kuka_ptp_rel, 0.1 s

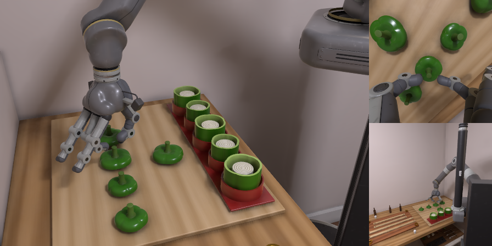R joints -22 58 24 86 -42 46 -28, 542 399 67, 1 4 -100, 26 96 5, 31, tips 0 -29 158, 30 124 157, 0 25 160, -30 125 157. Torso joints 912. Base. Camera 62 1021 569, 36 -79 -50, -91 -41 -1

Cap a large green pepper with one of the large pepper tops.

PTP_REL {A1 -0.15, A2 0.59, A3 -0.21, A4 -0.23, A5 -0.07, A6 -0.45, A7 0.24}
GRIP(11.8)
SET_thumb({thumb_x 0.0, thumb_y 2.5, thumb_z 0.0})
SET_middle({middle_x 0.0, middle_y -3.3, middle_z 0.1})
